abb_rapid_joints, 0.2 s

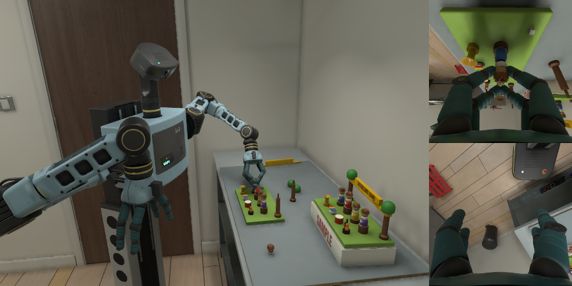R joints 118 102 -87 134 -72 115 127, 279 -370 270, 0 0 -100, 0 100 0, 112, tips 19 -66 131, 19 66 131, -19 66 131, -19 -66 131. L joints 67 113 -91 134 111 -44 -145, 327 309 93, 27 -49 -83, 87 49 0, 12, tips 19 14 131, 19 -14 131, -19 -5 128, -19 6 128. Torso joints 676. Base. Camera 675 -825 652, -41 86 -30, 91 41 -5
T_ROB_R: MoveAbsJ [118.0,101.5,-87.1,134.3,-71.5,115.3,126.8], vmax, fine, tool0;
T_ROB_R: g_MoveTo 111.7;
T_ROB_R: Set_thumb [18.6,-65.9,131.1];
T_ROB_R: Set_index [18.6,65.8,131.2];
T_ROB_R: Set_middle [-18.6,65.8,131.2];
T_ROB_R: Set_ring [-18.6,-65.8,131.2];
T_ROB_L: MoveAbsJ [67.1,112.5,-91.0,133.6,110.5,-43.9,-145.2], vmax, fine, tool0;
T_ROB_L: g_MoveTo 12.0;
T_ROB_L: Set_thumb [19.0,14.3,130.5];
T_ROB_L: Set_index [18.6,-13.9,130.7];
T_ROB_L: Set_middle [-18.6,-5.3,127.7];
T_ROB_L: Set_ring [-18.6,5.7,128.0];
Set_torso [675.8];
Set_base [0.0,0.0,0.0];

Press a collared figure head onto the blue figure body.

T_ROB_R: MoveAbsJ [118.0,101.4,-87.1,134.2,-71.5,115.3,126.9], vmax, fine, tool0;
T_ROB_R: Set_thumb [18.6,-65.8,131.2];
T_ROB_R: Set_index [18.6,65.7,131.2];
T_ROB_R: Set_middle [-18.6,65.7,131.2];
T_ROB_R: Set_ring [-18.6,-65.7,131.2];
T_ROB_L: MoveAbsJ [66.4,111.7,-92.0,133.0,109.8,-42.6,-145.6], vmax, fine, tool0;
T_ROB_L: g_MoveTo 0.0;
T_ROB_L: Set_thumb [19.1,0.3,124.6];
T_ROB_L: Set_index [18.6,9.3,119.8];
T_ROB_L: Set_middle [-18.6,8.3,120.7];
T_ROB_L: Set_ring [-18.6,-7.2,120.2];
Set_base [-0.1,0.1,0.0];
